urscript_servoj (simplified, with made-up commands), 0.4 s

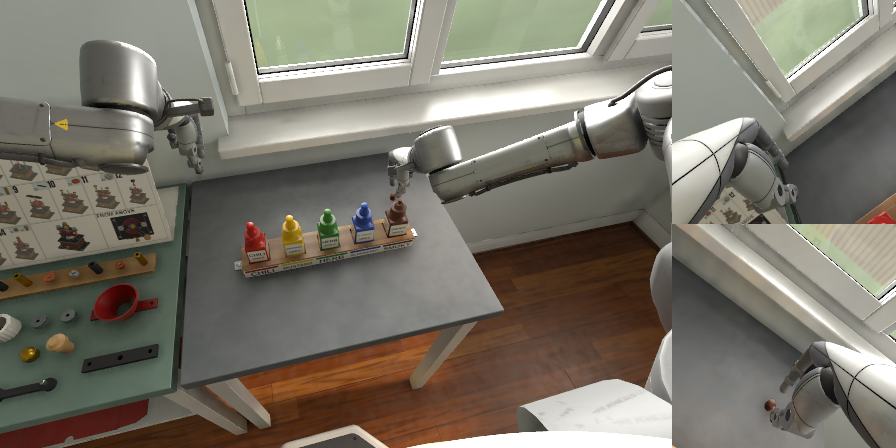R joints 72 63 -110 99 25 -37 98, 691 -308 48, 0 0 -100, 100 0 0, 13, tips 15 30 134, 16 71 135, 7 47 80, -11 43 71. L joints 94 57 -100 120 51 -61 95, 658 122 251, -1 -1 -100, -100 5 1, 13, tips 15 -30 134, 16 -71 135, 7 -47 80, -11 -43 71. Torso joints 714. Base. Head -13 51. Camera 131 -18 657, 61 -14 -78, -23 -97 0
right: servoj([1.2577, 1.0948, -1.9121, 1.7309, 0.4443, -0.6379, 1.7101])
right: rq_move(223)
right: set_thumb([0.015, 0.030, 0.134])
right: set_index([0.016, 0.071, 0.135])
right: set_middle([0.007, 0.047, 0.080])
right: set_ring([-0.011, 0.043, 0.071])
left: servoj([1.6469, 1.0020, -1.7509, 2.0916, 0.8955, -1.0726, 1.6585])
left: rq_move(223)
left: set_thumb([0.015, -0.030, 0.134])
left: set_index([0.016, -0.071, 0.135])
left: set_middle([0.007, -0.047, 0.080])
left: set_ring([-0.011, -0.043, 0.071])
set_torso([0.714])
set_base([0.000, 0.000, 0.0000])
set_head([-0.2285, 0.8903])

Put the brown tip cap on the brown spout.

right: servoj([1.2415, 1.0778, -1.9056, 1.7059, 0.4371, -0.6312, 1.7124])
right: rq_move(224)
right: set_middle([0.007, 0.048, 0.080])
left: set_index([0.016, -0.071, 0.136])
left: set_ring([-0.011, -0.044, 0.071])
set_base([0.000, 0.000, 0.0002])
